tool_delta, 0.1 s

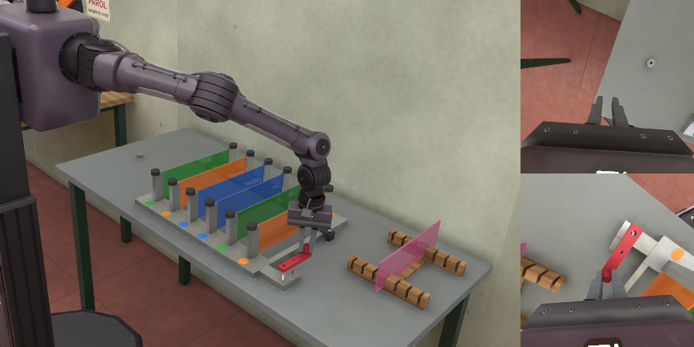R 167 811 1247, 0 100 0, -99 0 13, 15. L -555 709 1924, 0 100 0, 88 0 -48, 16. Base. Camera 891, 2 44 90, 100 -6 0

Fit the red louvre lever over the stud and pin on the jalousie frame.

R501499503500500500485 L500500500500500500500 B500500500
